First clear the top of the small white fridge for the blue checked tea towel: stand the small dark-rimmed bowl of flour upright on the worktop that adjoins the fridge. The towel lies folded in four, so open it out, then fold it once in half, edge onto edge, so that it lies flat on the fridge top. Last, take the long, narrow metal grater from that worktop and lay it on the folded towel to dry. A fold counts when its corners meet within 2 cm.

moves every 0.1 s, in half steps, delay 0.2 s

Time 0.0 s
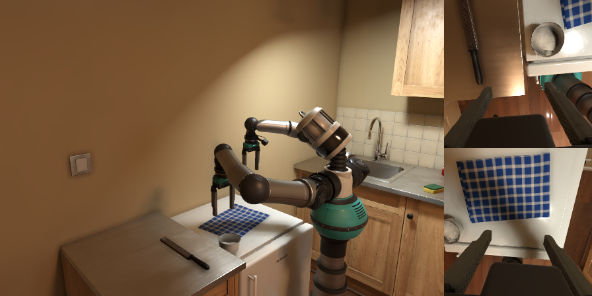C514 R534622631499600500573500568080e601574631 L500633538500600500573500568080e523585475

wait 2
L499504498500498500500
L500508497502496499500
L499512496503494497500e502514490
L498518494505492496500e500516494
L499522496505490496500e501524489
L500528500506488495500e498532491
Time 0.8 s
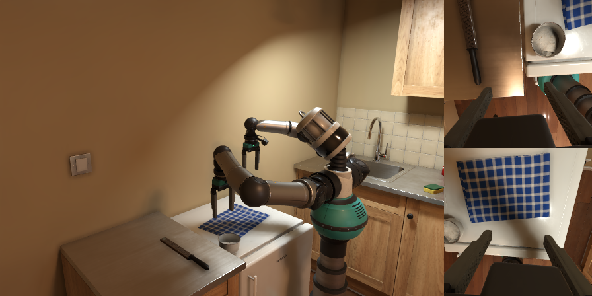C514 R534622631499600500573500568080e601574631 L500635538501600502572498570080e523587474

L501532502506488492500
L502538506506490492500
L506540513506490492500e491540502
L510542521505490490500e487550506
L512544529505494490500e485550513
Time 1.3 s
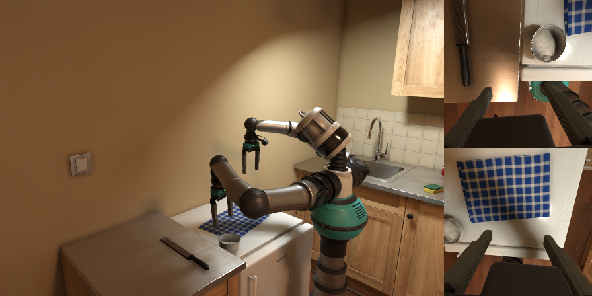C514 R534622631499600500573500568080e601574631 L500644538507599508563489577080e522595472

L516544537505496490500e485548516
Re503496500 L520542544503498492500e481542524
L522538550502500493500e477536531
L526534560502504496500e473534542
L527530561500506497500e473526548
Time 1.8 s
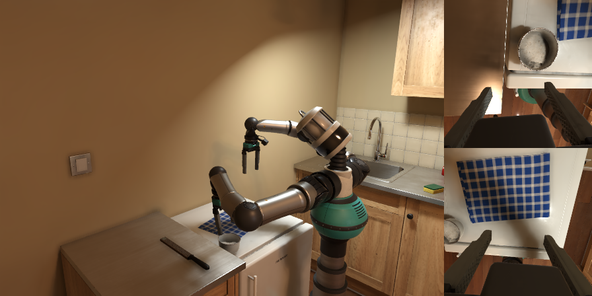C514 R534622631499600500573500568080e601573631 L504655547515598512559481579080e518607476

L526526554499508498500e476518548
L524520551497508503500e477510547
L521516548497508505500e478502551
L520512544495508507500e480492550
L517510538495508510500e483490547
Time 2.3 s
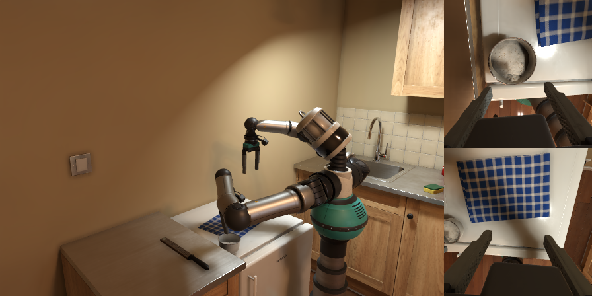C514 R534622631499600500573500568080e601573631 L510662562517598510563481575080e511614489

L513506533494508511500e484484543
L508504527494508511500e487484540
L504502523494506511500e489482533
L503502516495506510500e493484525
L501500513497504508500e495486525
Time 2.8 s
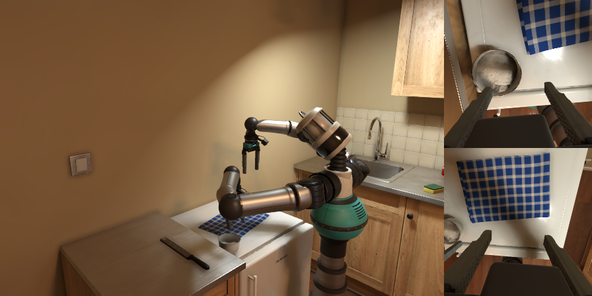C514 R534622631499600500573500568080e601573631 L515664572507600503570493571080e506611501

L499500508498504507500e497490518
L500502506497502505500
hold
hold
hold
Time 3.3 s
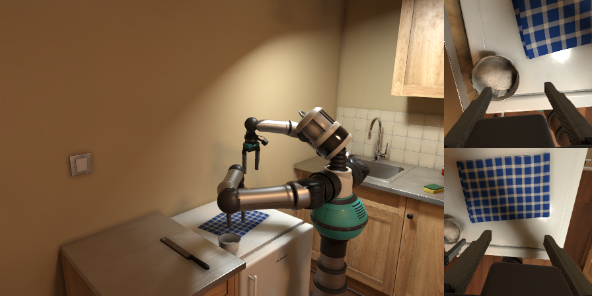C514 R534622631499600500573500568080e601573631 L515664575500600500573500568080e505608507

L500530500501500502460
L497560500501500502460
L497564500500500500460e500516494
L497550500500500500463
L500538500
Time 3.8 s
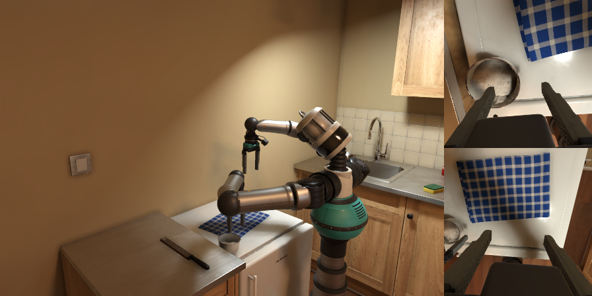C514 R534622631499600500573500568080e601573631 L514672575500600500573500569067e505610507

L502530499
L500520500
L500514500
L498508501
hold
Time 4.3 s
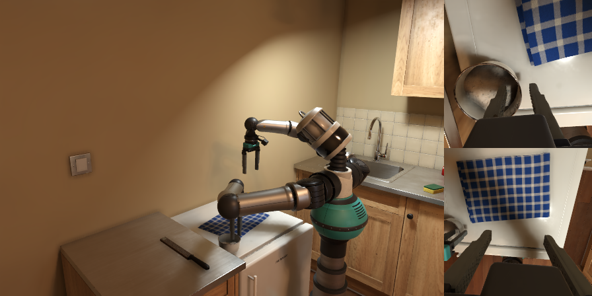C514 R534622631499600500573500568080e601573631 L514681575500600500573500568034e505613507

L500500500
hold
L500500500500500500466
hold
hold
hold
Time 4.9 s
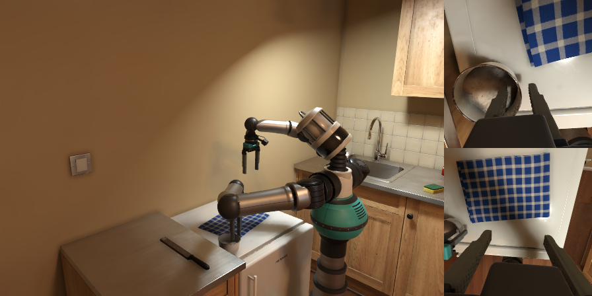C514 R534622631499600500573500568080e601573631 L514681575500600500573500568027e505613507

hold
hold
hold
hold
hold
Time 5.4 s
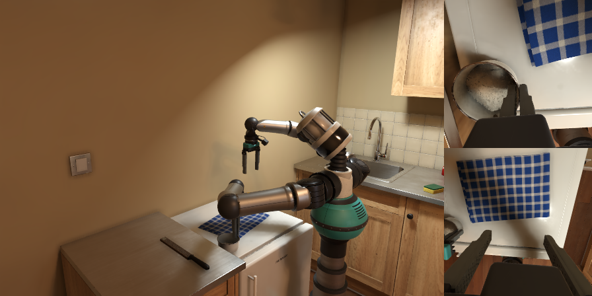C514 R534622631499600500573500568080e601573631 L514681575499600499573501569004e505613508

L501490502
L501476502
L501458502
L499438498
L496414495
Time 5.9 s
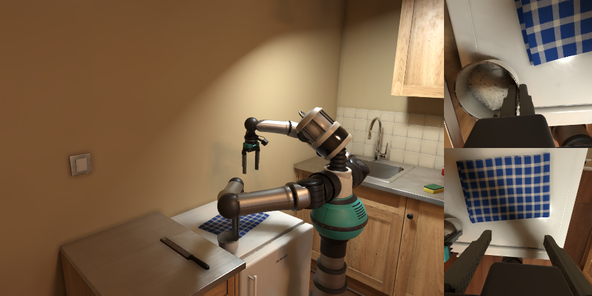C514 R534622631499600500573500568080e601573631 L514679575500600500573500568004e505613507

L489404491
L473428476502500499500
L456462459
L433482439
L417486426
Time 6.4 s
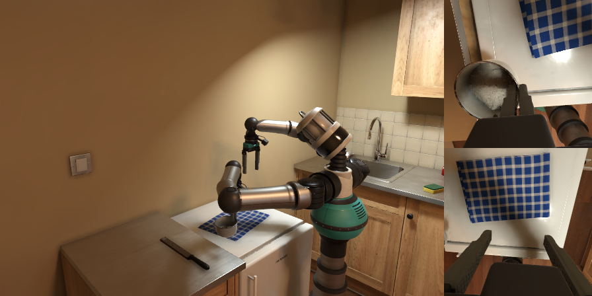C514 R534622631499600500573500568080e601573631 L510658571500600501573499569004e506606504

L406490417
L402494413
L404498414
L409500417500502503500
L409500417
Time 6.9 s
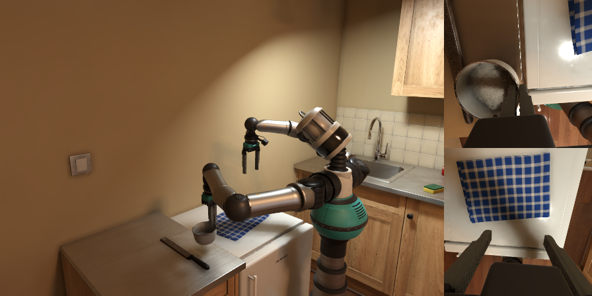C514 R534622631499600500573500568080e601573631 L486655550501600501573499569004e511606488

L406502417
L409504420
Re500500500 L418506428e497494508
L436508442
L450510458498500504500
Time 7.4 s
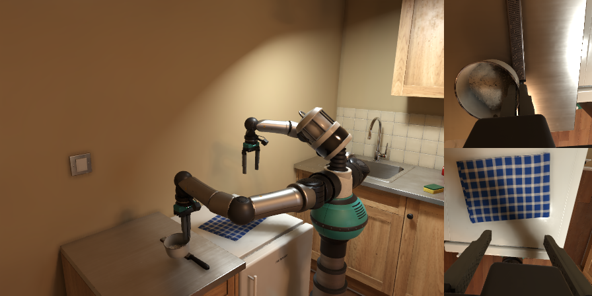C514 R534622631499600500573500568080e601573631 L462656528501600501573498568004e513606483

L464522471
L473530478
L484530488
L493526495
L497520500
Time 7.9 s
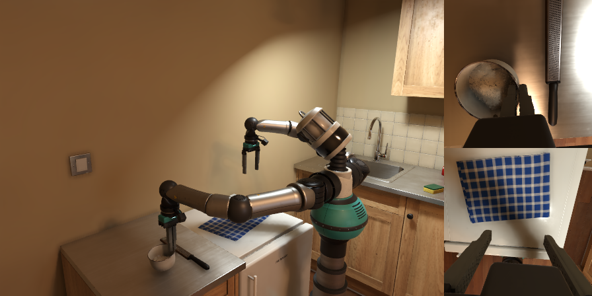C514 R534622631499600500573500568080e601573631 L451661519500600501573499568004e512606486

L500516500
hold
hold
hold
hold
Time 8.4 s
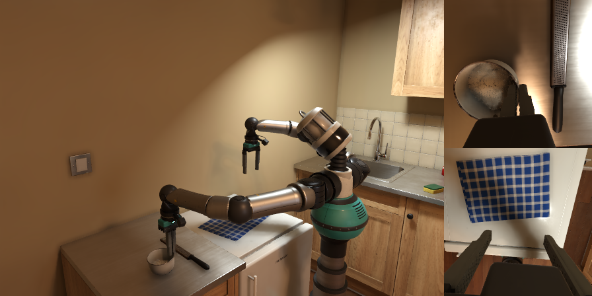C514 R534622631499600500573500568080e601573631 L450665518499600500573501568004e512607487

L500506500502500499522
hold
hold
hold
hold
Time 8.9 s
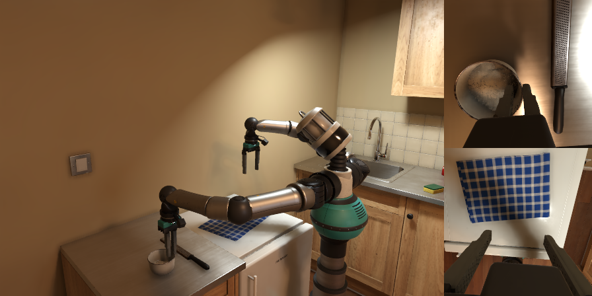C514 R534622631499600500573500568080e601573631 L450666518499600500573501568014e512607487

L500500500
R511504509500500500495 L500490500
R541514538500504500500 L502460499
R571524568500508500494 L503436500500500500505
R584528581500508500500 L503444503
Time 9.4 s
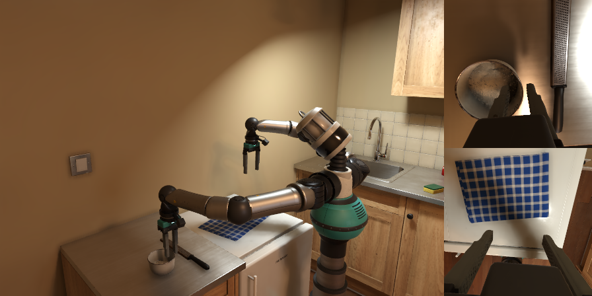C514 R536622632499600500573500568075e602573632 L450665518500600500573500568026e512607487

R583530579500508500495 L504468510500500500514
R580530576499508498500 L515488529500502500500
R581530578499506498495 L530496556499504498509
R583528579500506500500e574516523 L544500584499506498500
R581528578500508500495 L554500607502506499509e493496522
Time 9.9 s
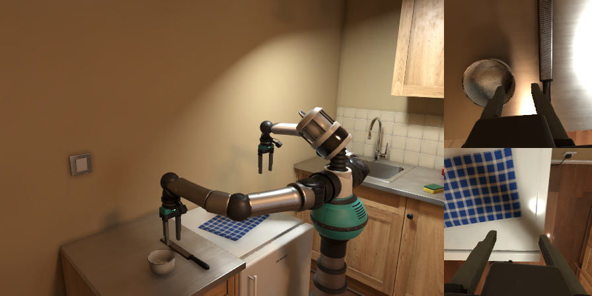C514 R555629651499600500578501563065e622578645 L452654521499600501574500568040e511605487

R581528578502508499500 L563500623502508499500e486492536
R581530578500508497495 L566498631500508500509
R581528581499508498500 L569500631500508500500
R580528579500508500495 L568500626502508499505
R581528578502508499500 L563502618502506499500
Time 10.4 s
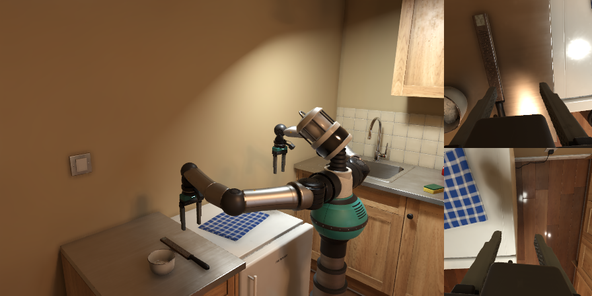C514 R578637673500600500582500557050e641584650 L467654550499600500578500563065e508604495

R581528578502508499495 L558506612500506500500
R580530579500506500500 L556516613500506500500
R580530579500506500495 L559526619500506500500e499504596
R581528578500508500500 L560540620500504500500e504510602
R571524568502508499500 L560548620500504500500e516518606
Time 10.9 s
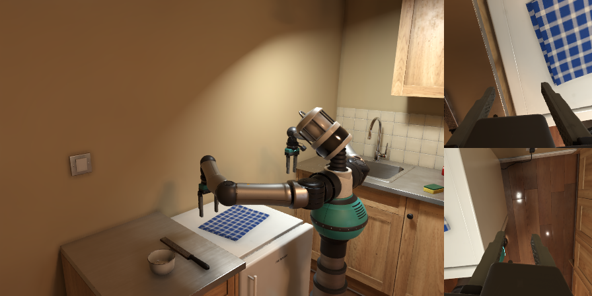C514 R602646697500600499586501551036e651590651 L486656585500600500582500557070e504605517

R541516538 L558556614500504500500e524522604
L551558604501504502500
L544562587501504502500
L535562570
L522560547503502500500
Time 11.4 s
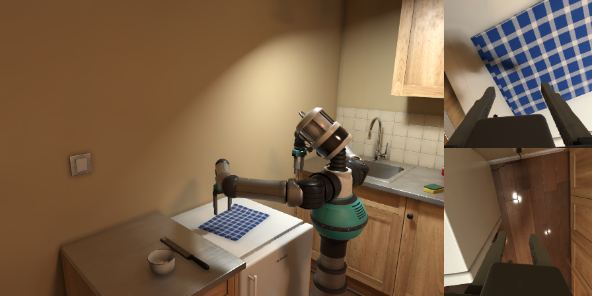C514 R614650708500600499588500547035e651594652 L501669613500600500584500555070e509609545

L510558523
L501558507
L500554503
L500542500
R500500500 L499528498
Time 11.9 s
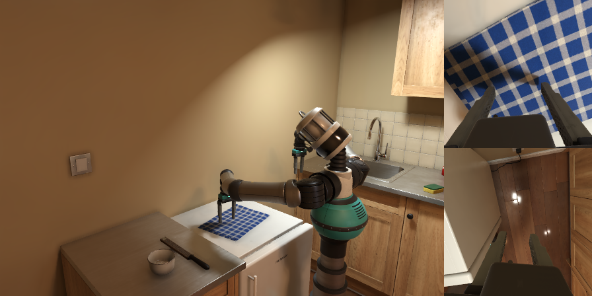C514 R614650708500600500588500547035e651594652 L506685624500600500585500553070e515618556

L499516498
L500516500
hold
hold
hold
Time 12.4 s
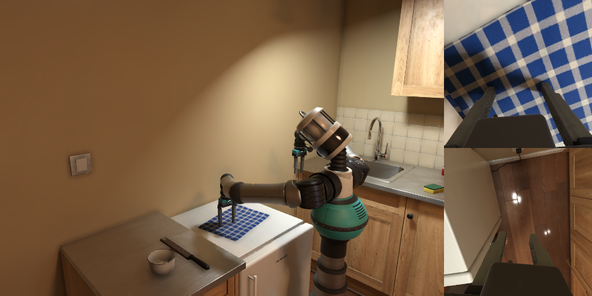C514 R614650708500600500588500547035e651594652 L506691624500600501585500553070e516621557

hold
hold
R495502504
hold
R497500503
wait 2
L500510497
L502504499
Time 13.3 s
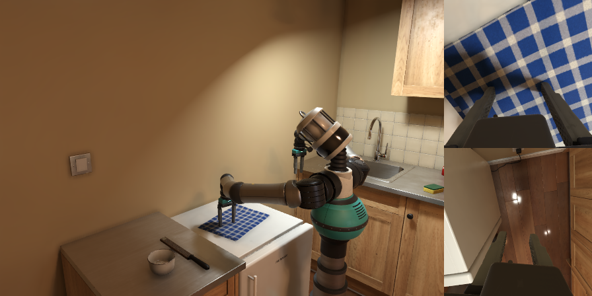C514 R614650708500600500588500547035e651594652 L506691624500600501585500553070e516621557

L509504498
L520504496e496498498
L539506495e495496494
L556506494
L574506491499498498500
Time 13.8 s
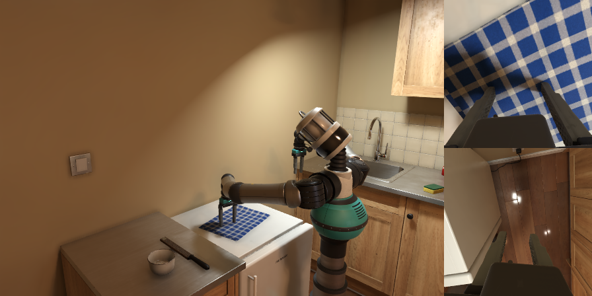C514 R614650708500600500588500547035e651594652 L508691624500600501585500553070e516620556

L584506490
L580506491
L567508492497500500500
L550508493
L533504495
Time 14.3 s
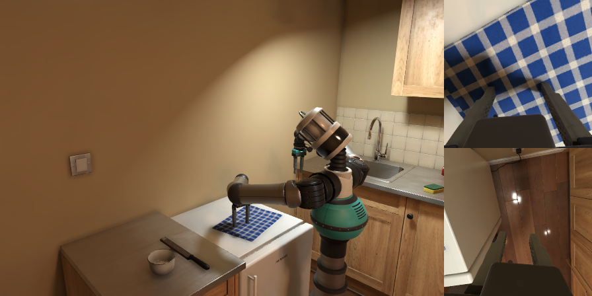C514 R614650708500600500588500547035e650594652 L524691623500600501584500554070e515621555

L517486495499500498500
L505464496499500498493
L492446494500498500496
L480440486500498500492
L455434473503498500500
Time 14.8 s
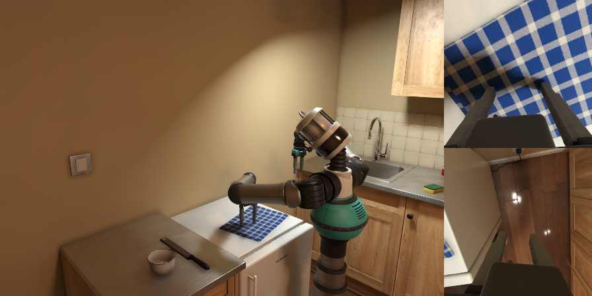C514 R614650708501600500588500547035e651594652 L533687622500600501584500554069e515620555

L431430457504496502489e467460441
L410432443504494502500e465460424
R492502494501498502500 L401434438506494500494e470466420
R454502463501492502500 L398442438506494500500e477474419
R413500430503486503500 L399450439505494503495e485476428
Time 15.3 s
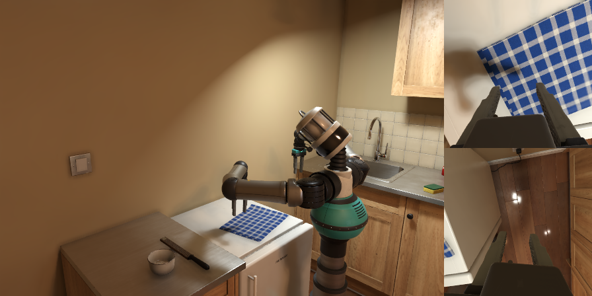C514 R614650708500600500588500547035e651594652 L521671615498600503582500557055e508611543

R394502415504482505500e493486498 L402460440505494503500
R392504416504482505500e480486499 L407464443505494503496
R398506419504482505500e469488501 L409466444505494503500
R400510420504482505500 L405472443505494503495
R403510423503484503500 L402478442505494503500
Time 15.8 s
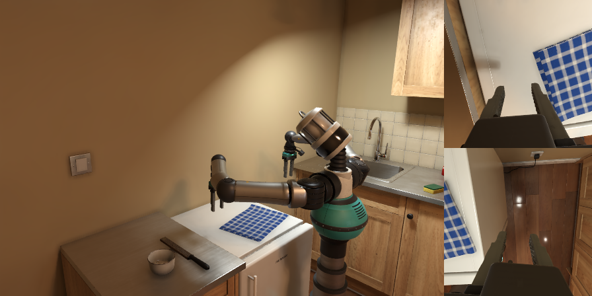C514 R592650691498600503581500558035e649591652 L491656597496600509579498562040e504605524

R406510426503486503500 L407482446505494503500
R408512429503486503500 L443490465
R413514430501486504500 L481498487
R415516433501488504500e434496489
R416516435503490503500
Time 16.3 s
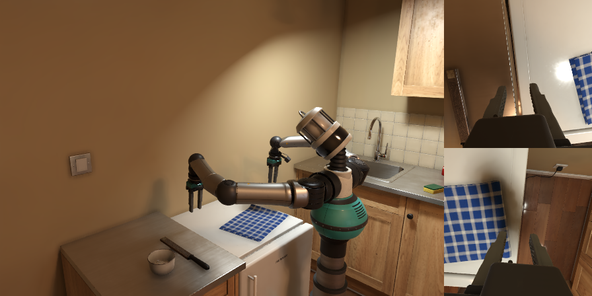C514 R569653672495600506573500568035e635590651 L469651583494599513576496565035e504604515

R421516437503490503500
R425518438503490503500
R427520441503492503500
R426520443503492503500
R430520444501494502500
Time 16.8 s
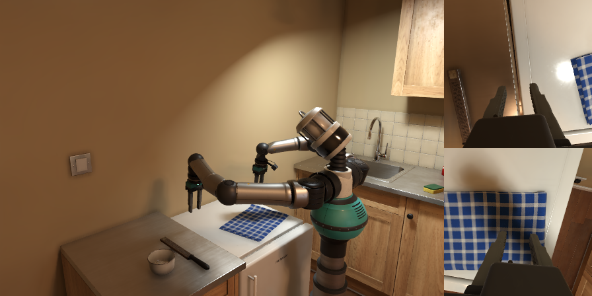C514 R544658653491599507565500576035e616591647 L468651583493599513576497565035e504604515

R433520447500496503500
R437522449500496503500
R438524451
R439526452
R444530454
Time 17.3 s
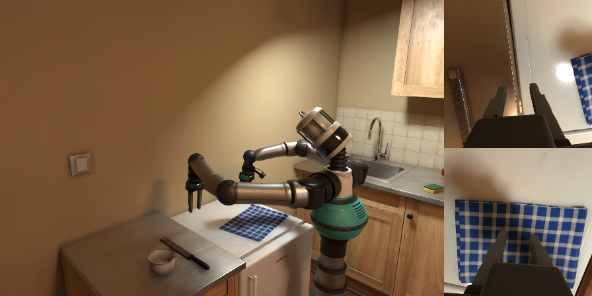C514 R526663638489599508560500580035e599595638 L468651583493599513576497565035e504604515

R448538458
R452546460
R454552463
R458550467
R476532481
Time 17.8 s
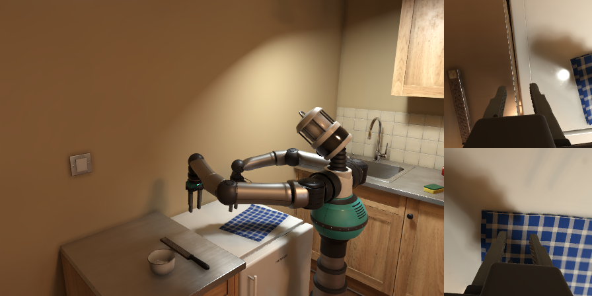C514 R511673626489599508560500580035e584603624 L468651583493599513576497565035e504604515

R492510494
hold
hold
hold
hold
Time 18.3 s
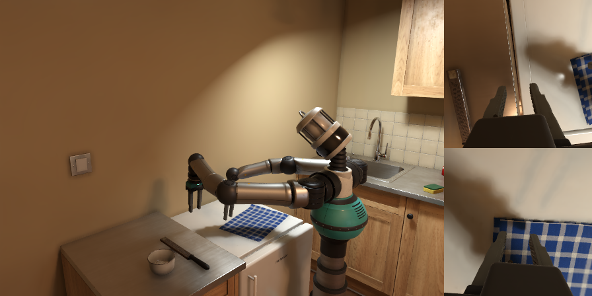C514 R505680621489599508560500580035e578609615 L468651583493599513576497565035e504604515

hold
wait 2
R497516503
R494532505500498500500
R493538504
R494530502
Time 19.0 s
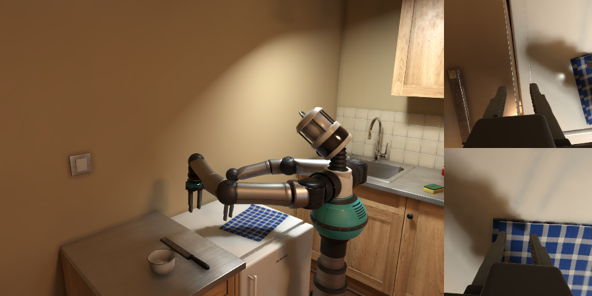C514 R505681621489599508560500580035e578610614 L468651583493599513576497565035e504604515

R496524501
R498520501
R500518500
R500514500
hold
